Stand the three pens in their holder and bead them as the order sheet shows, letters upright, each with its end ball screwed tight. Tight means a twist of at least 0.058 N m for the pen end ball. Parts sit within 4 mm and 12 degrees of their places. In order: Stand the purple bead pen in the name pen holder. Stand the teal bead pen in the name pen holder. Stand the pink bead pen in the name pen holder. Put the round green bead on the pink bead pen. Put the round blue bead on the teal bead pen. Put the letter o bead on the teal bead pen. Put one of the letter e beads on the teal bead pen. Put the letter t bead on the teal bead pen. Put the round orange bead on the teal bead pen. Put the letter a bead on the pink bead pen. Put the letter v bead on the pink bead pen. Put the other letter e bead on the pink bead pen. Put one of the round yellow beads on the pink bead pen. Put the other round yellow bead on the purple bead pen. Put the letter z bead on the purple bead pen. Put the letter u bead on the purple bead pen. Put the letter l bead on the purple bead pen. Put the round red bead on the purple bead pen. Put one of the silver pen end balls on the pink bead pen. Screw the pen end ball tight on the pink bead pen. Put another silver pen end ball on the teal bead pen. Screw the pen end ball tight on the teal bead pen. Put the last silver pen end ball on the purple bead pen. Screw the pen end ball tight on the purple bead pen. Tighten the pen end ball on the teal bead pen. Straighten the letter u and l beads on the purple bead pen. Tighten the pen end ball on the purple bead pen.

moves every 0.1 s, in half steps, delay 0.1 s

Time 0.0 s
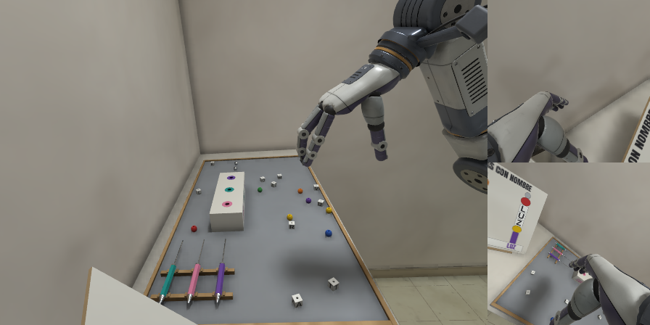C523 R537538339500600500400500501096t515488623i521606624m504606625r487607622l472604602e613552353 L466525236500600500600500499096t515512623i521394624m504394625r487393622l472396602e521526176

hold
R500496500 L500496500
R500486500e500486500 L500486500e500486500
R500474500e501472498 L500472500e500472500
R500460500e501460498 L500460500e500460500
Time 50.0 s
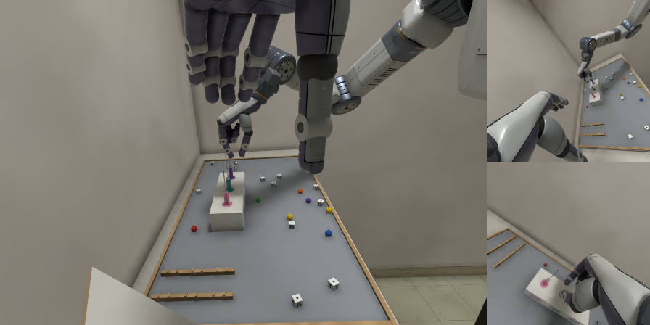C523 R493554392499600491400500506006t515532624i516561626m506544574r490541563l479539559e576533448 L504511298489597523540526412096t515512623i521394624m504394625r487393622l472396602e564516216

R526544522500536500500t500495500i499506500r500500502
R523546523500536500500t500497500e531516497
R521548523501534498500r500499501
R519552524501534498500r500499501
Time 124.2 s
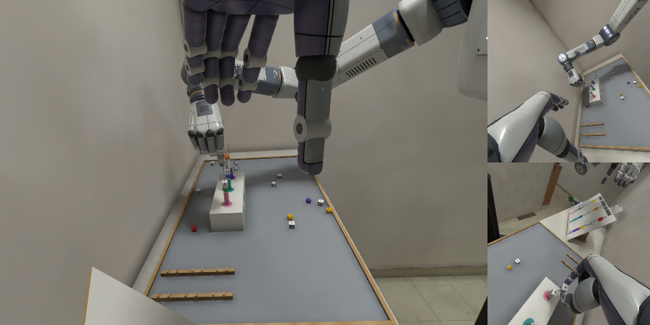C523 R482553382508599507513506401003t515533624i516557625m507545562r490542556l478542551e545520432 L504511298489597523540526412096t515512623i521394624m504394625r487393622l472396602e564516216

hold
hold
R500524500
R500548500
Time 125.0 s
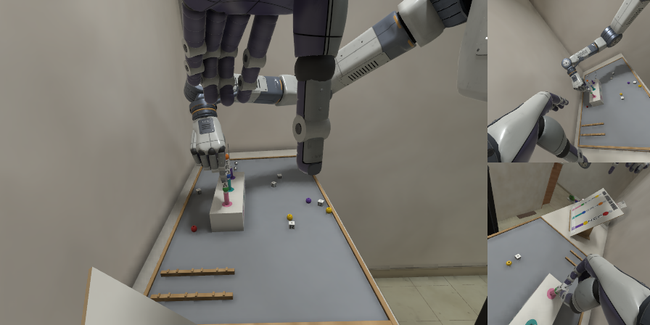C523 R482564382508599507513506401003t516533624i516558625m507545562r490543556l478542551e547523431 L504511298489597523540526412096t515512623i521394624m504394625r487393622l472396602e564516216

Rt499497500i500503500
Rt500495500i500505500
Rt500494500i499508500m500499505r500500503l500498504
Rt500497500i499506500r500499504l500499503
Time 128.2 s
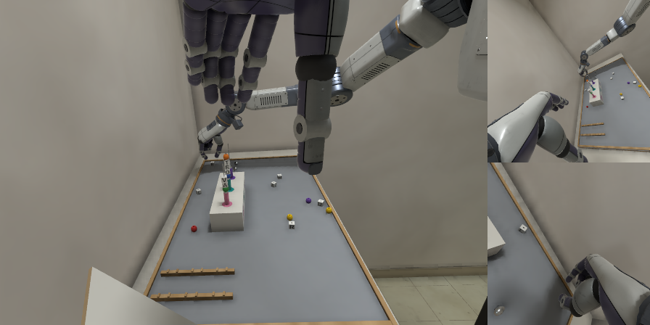C523 R462583467495595529402500482013t515527624i515567626m506543574r490540566l479539560e569526450 L504511298489597523540526412096t515512623i521394624m504394625r487393622l472396602e564516216

R490522552508526501500
R493512530506516500500
R497504508
hold
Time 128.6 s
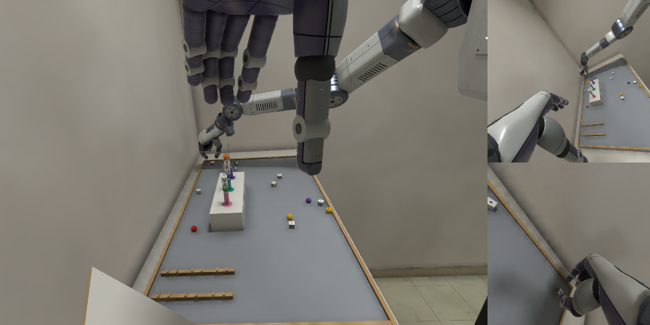C523 R461586475498594533400500495013t515527624i515567626m506543574r490540566l479539560e565526447 L504511298489597523540526412096t515512623i521394624m504394625r487393622l472396602e564516216

hold
hold
hold
R497520514500514500500
R495538526502524501500
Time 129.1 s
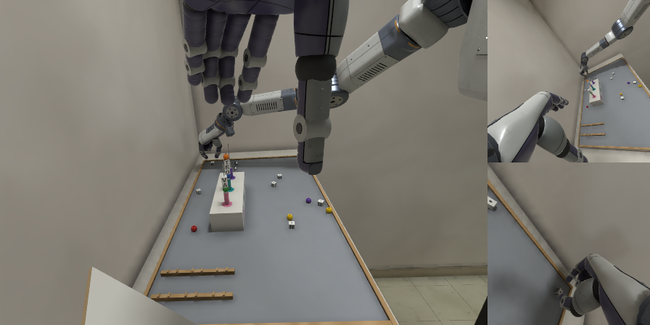C523 R461586475499594534400500496013t515527624i515567626m506543574r490540566l479539560e564526446 L504511298489597523540526412096t515512623i521394624m504394625r487393622l472396602e564516216

R495540519502520501500
R498530512t500504500i500495500
R499520508
R500510504i500494500
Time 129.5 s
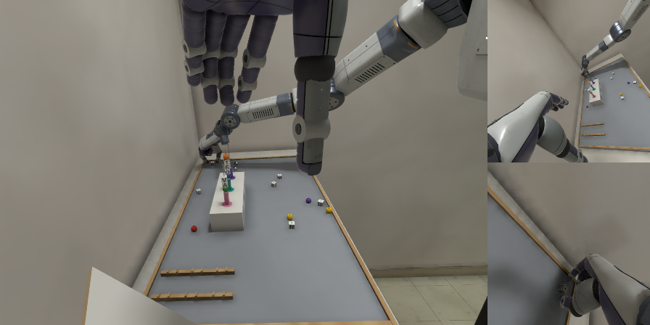C523 R461594479503594534400500508010t515529624i515565626m506543574r490540566l479539560e560527442 L504511298489597523540526412096t515512623i521394624m504394625r487393622l472396602e564516216

R500504500500500500500t500503501i501494500
Ri501494500
R502504501t500504500i501492499
Rt500506499i501491499
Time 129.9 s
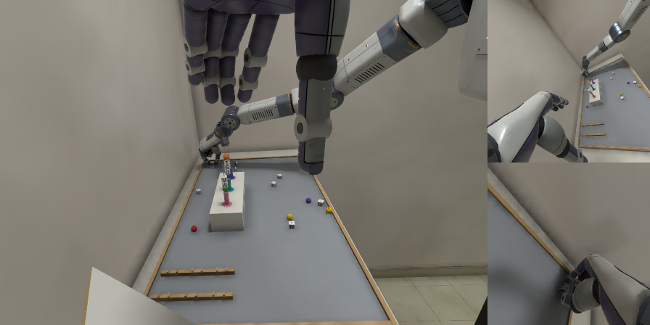C523 R460594479502594534400500508005t515532625i515561626m506543574r490540566l479539560e560527442 L504511298489597523540526412096t515512623i521394624m504394625r487393622l472396602e564516216

R503500499t500506499i501491499
R505482487t500504499i501493498
R505460470t501508497i502489495m500500498r500500498l500501498
R509444446t501510497i502490496m500500497r500500497l501500497
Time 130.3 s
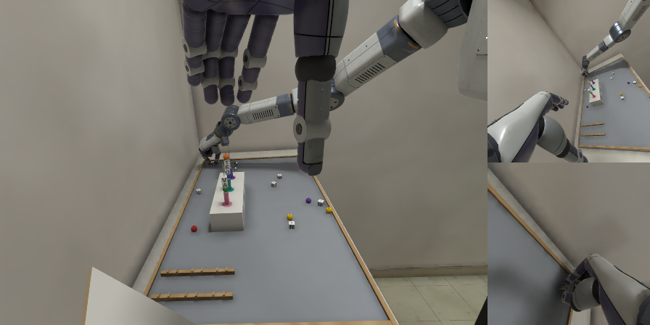C523 R461592477502594534400500508003t515533625i516558627m506543574r490540566l479539560e563528444 L504511298489597523540526412096t515512623i521394624m504394625r487393622l472396602e564516216

R515440429t501509497i501493497m500500497l501500497
R518440417500498500500t501510497i501492497m500500497r500500497l501501497
R518440417t501511497i501490497m500500497r500500497l501500497e522500515
R517442419t502512497i502489497m500500497r500500497l500500498
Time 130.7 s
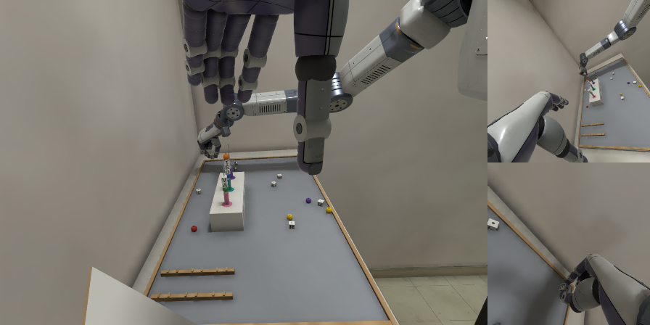C523 R464579462502594535400499507002t515534624i516558626m506544570r490540562l479540556e570529448 L504511298489597523540526412096t515512623i521394624m504394625r487393622l472396602e564516216

R517442419498498499500t502513496i502487496m500500497r500500497l500500498
R517442419m500500497r500501497l500500498
R518440417499498497500m500500497l500501498
R518442415t501512496m500500497r500501498l500501498
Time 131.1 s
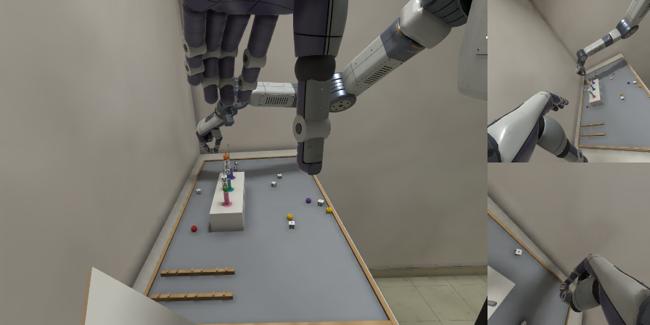C523 R468566444501594534400499506002t515534624i516558626m507544566r490540559l479540553e571530447 L504511298489597523540526412096t515512623i521394624m504394625r487393622l472396602e564516216

R517444414500498500500
R518450411500498500500
R519458409m500501498r499501499l500501499
R519466407499498497500
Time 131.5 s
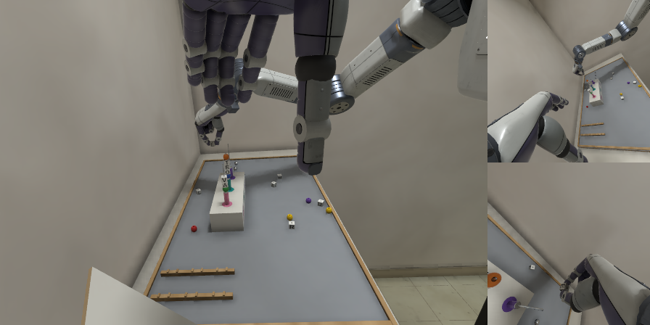C523 R472555425501594534400499505002t515534624i516558626m507544564r490541557l478541552e567532443 L504511298489597523540526412096t515512623i521394624m504394625r487393622l472396602e564516216

R519472403
R521482401501498498500r500502499
R521488401500498500500t502510497i502489496
R521494401t502511497i502488496e471512451
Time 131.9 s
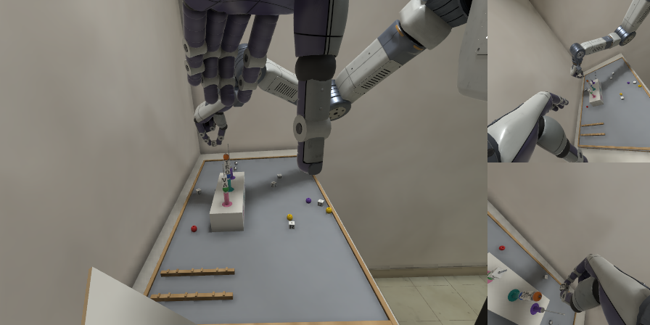C523 R477550404501594534400500503002t515534624i516558626m507545562r490543556l478542551e561535433 L504511298489597523540526412096t515512623i521394624m504394625r487393622l472396602e564516216

R521498401500498500500t502510497i502489496
R517500414t501512497i502488496
R514500433t501511497i502489496
R507500464t501512496
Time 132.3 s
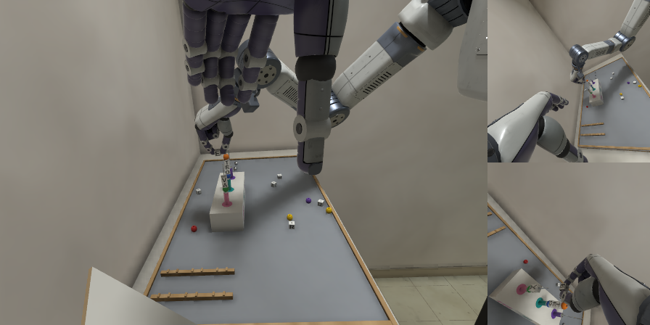C523 R481549385500594534400499502003t516533625i516557626m507545562r490543556l478542551e556537423 L504511298489597523540526412096t515512623i521394624m504394625r487393622l472396602e564516216

Rt501509497i501492497
Rt501506498i501494498m500500502r500499501l501500501
Rm500499503r500499502l501499502
R500500500r500499502
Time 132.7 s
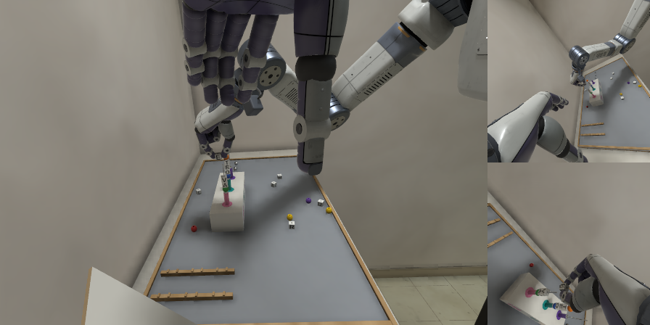C523 R481549382500594534400500502003t516533624i516558626m507545563r490543556l478542551e555538422 L504511298489597523540526412096t515512623i521394624m504394625r487393622l472396602e564516216

Rm500500502r500499502l500499502
hold
hold
R506502502500486500500
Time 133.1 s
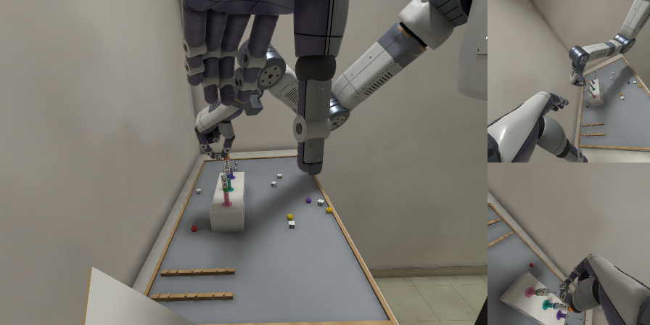C523 R481549382500594534400500502003t516533624i516558626m507544566r490541559l478540553e555538422 L504511298489597523540526412096t515512623i521394624m504394625r487393622l472396602e564516216

R512506502502474501500
R513512505503474503500
R509516503501480503500
R504514501500490500500
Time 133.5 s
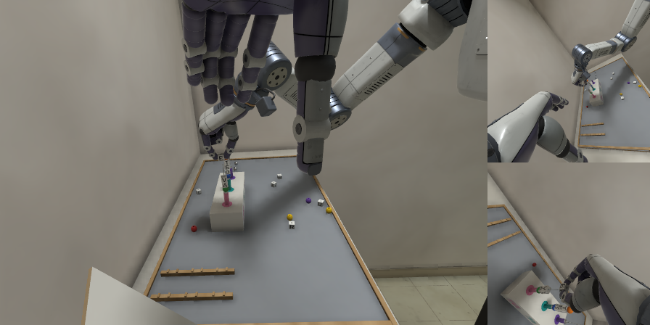C523 R483551383493593535401498486003t516533624i516558626m507545566r490541559l478540553e560538428 L504511298489597523540526412096t515512623i521394624m504394625r487393622l472396602e564516216

R500512500
R500512500
R500510500
hold
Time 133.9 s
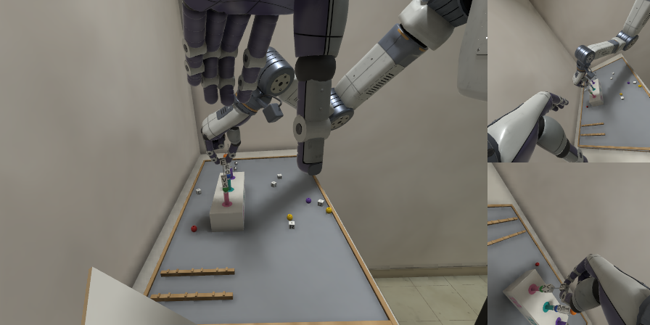C523 R483554382493593535401499483003t516533624i516558626m507545566r490541559l478540553e561539428 L504511298489597523540526412096t515512623i521394624m504394625r487393622l472396602e564516216

hold
hold
hold
R500516500
R500532500
